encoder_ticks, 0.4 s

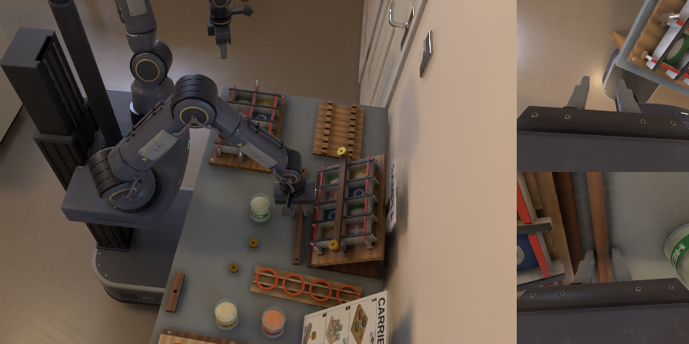R joints -30 49 -32 95 4 31 95, 542 -144 23, 20 -1 -98, -98 0 -20, 26. L joints 4 -11 -24 128 -27 56 1, 247 372 132, 0 0 -100, 26 -97 0, 40. Torso joints 467. Base. Camera 482 -830 1245, -5 55 -83, 99 11 1
1703,2610,1682,3129,2093,2406,3124,26,2090,1921,1775,3502,1739,2683,2065,40,467,0,0,2048

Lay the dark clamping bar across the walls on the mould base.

1707,2616,1685,3130,2096,2398,3123,26,2090,1921,1775,3502,1739,2683,2065,40,467,0,0,2048
